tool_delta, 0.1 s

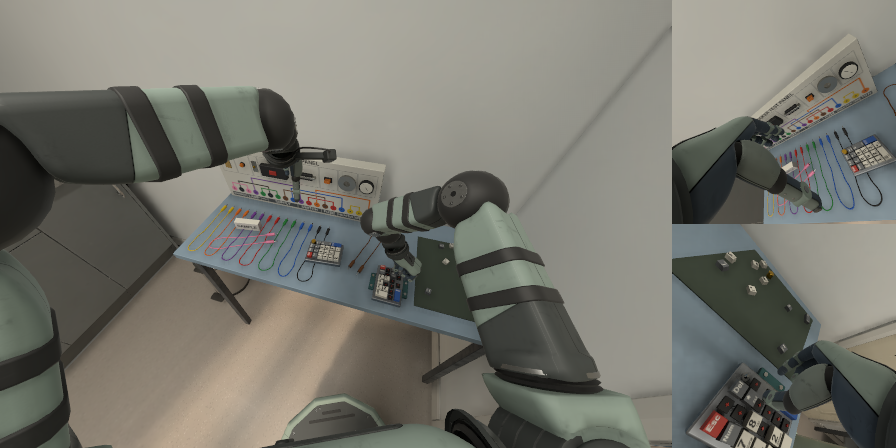R 211 622 364, -9 99 4, 91 10 -39, 15, tips 12 20 105, 13 59 106, 5 37 63, -8 34 55. L -93 323 428, 0 100 0, 13 0 -99, 81, tips 13 10 103, 18 -89 104, 3 -89 105, -11 -90 102. Base. Camera 684, 0 73 68, 100 0 0

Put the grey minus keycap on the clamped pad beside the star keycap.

R500554496493501512499t500500500i500499500m500500500r500500499 L500499501
